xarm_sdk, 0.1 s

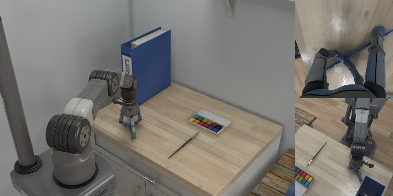R 489 221 866, 0 0 -100, 80 -59 0, 4, tips 0 -9 110, 87 0 116, 0 8 110, -88 0 115. Camera -482 -799 1892, 62 58 -53, 67 -74 -3
arm.set_servo_cartesian([488.8, 221.3, 865.8, -179.9, -0.2, 53.6])
arm.set_gripper_position(24)
arm.move_thumb(0.0, -8.8, 110.2)
arm.move_index(87.5, 0.0, 115.7)
arm.move_middle(0.0, 8.2, 110.0)
arm.move_ring(-88.0, 0.0, 115.4)

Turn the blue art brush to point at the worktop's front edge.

arm.set_servo_cartesian([489.5, 221.9, 883.5, -179.9, -0.1, 53.6])
arm.set_gripper_position(0)
arm.move_thumb(0.0, -7.2, 109.0)
arm.move_index(88.2, 0.0, 114.9)
arm.move_middle(0.0, 4.9, 107.6)
arm.move_ring(-87.9, 0.0, 115.4)
